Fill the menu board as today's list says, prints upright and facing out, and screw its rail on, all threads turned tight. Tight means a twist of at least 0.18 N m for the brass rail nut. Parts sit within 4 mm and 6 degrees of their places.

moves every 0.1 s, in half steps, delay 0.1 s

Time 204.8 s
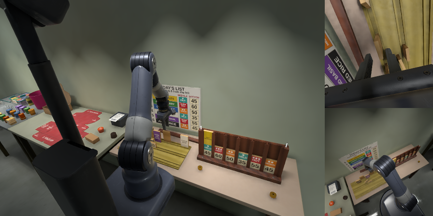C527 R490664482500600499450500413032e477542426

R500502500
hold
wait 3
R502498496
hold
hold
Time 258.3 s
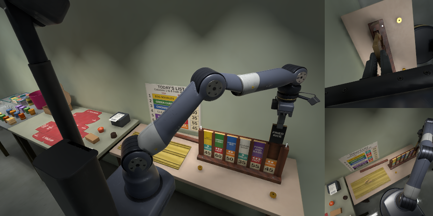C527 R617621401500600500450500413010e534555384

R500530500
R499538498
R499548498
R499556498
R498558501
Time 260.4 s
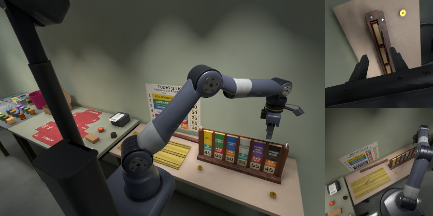C527 R609634408500600500451500413052e530551387

R417502569
R416502567
R416502567
R415502570
R418502568
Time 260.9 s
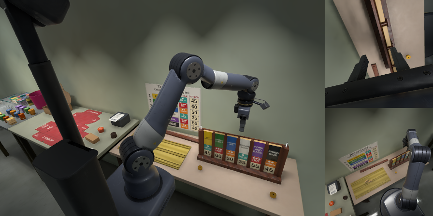C527 R586635427500600500450500413052e516541394

R418500568
R420502567
R419508565
R417512566
R420520567
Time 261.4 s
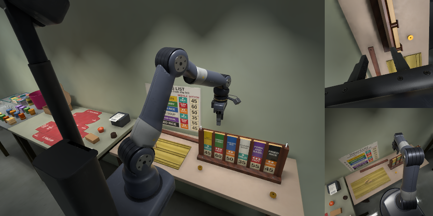C527 R564636445500600499450499413052e505537400

R423530564
R425540563503500500500
R428548560
R433556557
R435562553
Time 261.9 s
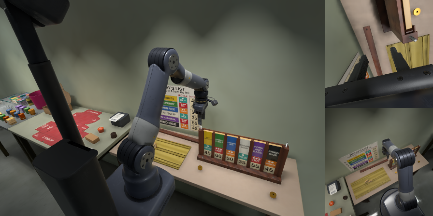C527 R543646463500600500450500413052e498538410

R439568549
R441574548
R444578545
R447576546
R449576542
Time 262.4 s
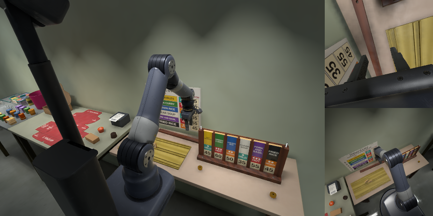C527 R526665477500600500450500413052e496547424

R454574538
R464564528
R473552521
R486536511
R494526505
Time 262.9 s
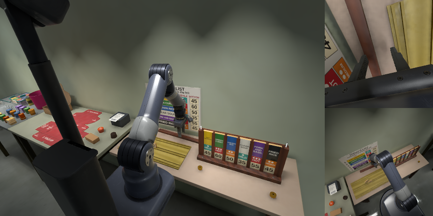C527 R515684486500600500450500413052e494559437

R497512500
hold
hold
hold
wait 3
R502498496
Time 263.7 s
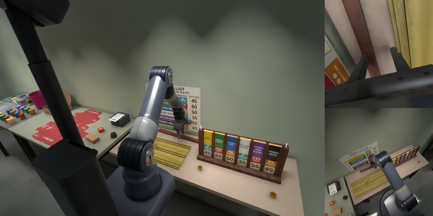C527 R514688487500600500450500413052e494561439

hold
hold
hold
R502508499500500500495
R502518499
R500520497
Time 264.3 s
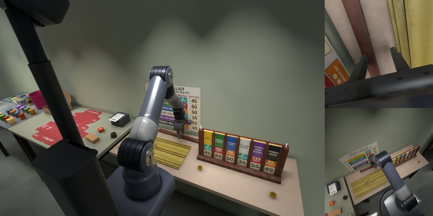C527 R514688487500600500450500413048e494562439

R499516498
R499514498
R500512500
hold
R500502497500500500467
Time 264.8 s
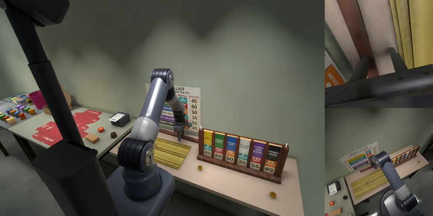C527 R514693487500600500450500413047e495565441

hold
hold
hold
hold
hold
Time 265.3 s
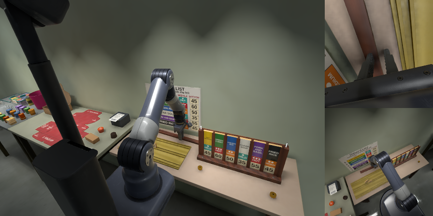C527 R515693487500600500450500413020e495565441

hold
R497502492
R494502489
R493502485
R493500485
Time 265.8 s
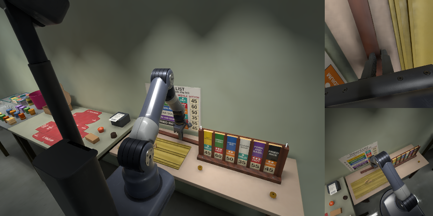C527 R514693486500600500450500413014e495565441

R494492489
R498484497500500500538
R502478503500504500500
R505478506500508500500
R506482508500510500500
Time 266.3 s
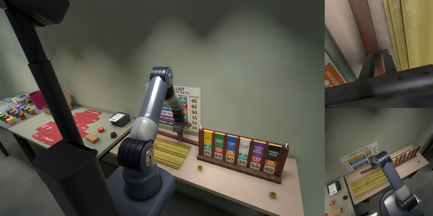C527 R513690485500600500449500414025e494562440

R506486508500510500500
hold
hold
hold
R502506499503502498492
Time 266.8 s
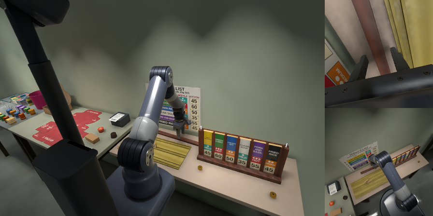C527 R514688487500600500444500417052e494561439

R504514502506502495500
R502520503508500497500
R501524502506500498500
R500524500
R499520498
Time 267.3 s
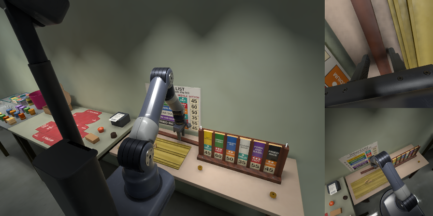C527 R515693488503600504443505418044e494563440

R502510499
hold
hold
R499498498500500500460
R499498498500500500460
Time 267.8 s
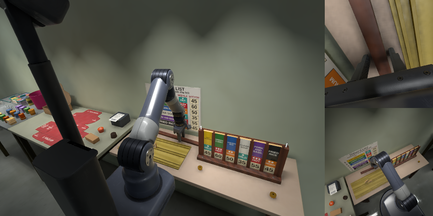C527 R515695488503600504443505418044e495565441

R499498498500500500460
hold
hold
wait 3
R500484497
R504464495
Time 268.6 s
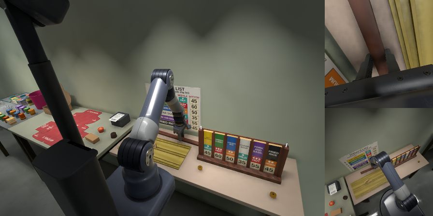C527 R515695488503600504443505418029e495565441

R512440486
R522422476
R534412466
R540410457
R543410454
